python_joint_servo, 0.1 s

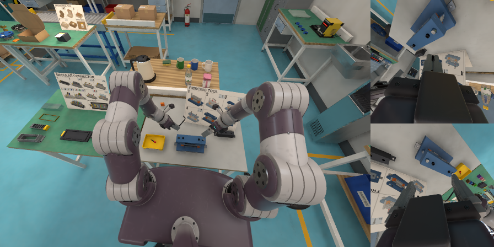R joints -1 8 50 97 51 28 91, 402 -98 246, 8 37 -92, -71 67 20, 94. L joints 7 34 34 97 73 37 54, 434 104 197, 10 -56 -82, 80 54 -27, 6. Torso joints 851. Base. Camera 12 8 913, 54 6 -84, 10 -99 0
right.servo_j([-0.024, 0.145, 0.875, 1.688, 0.886, 0.497, 1.585])
right.gripper.move(0.094)
left.servo_j([0.116, 0.591, 0.595, 1.697, 1.274, 0.642, 0.938])
left.gripper.move(0.006)
torso.move(0.851)
base.move(0.000, 0.000, 0.000)

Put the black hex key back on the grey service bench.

right.servo_j([-0.028, 0.153, 0.822, 1.700, 0.509, 0.466, 1.706])
left.servo_j([0.135, 0.621, 0.558, 1.615, 1.073, 0.592, 0.776])
left.gripper.move(0.000)
